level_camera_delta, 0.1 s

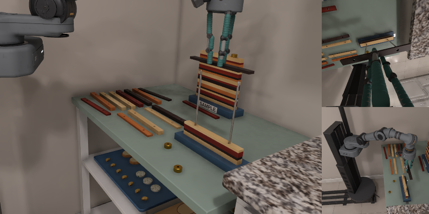R 177 146 844, 0 100 0, 91 0 -42, 32. Base. Camera 442, 2 34 94, 100 -5 0

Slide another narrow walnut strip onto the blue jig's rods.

R502497472500501500492 B500500500
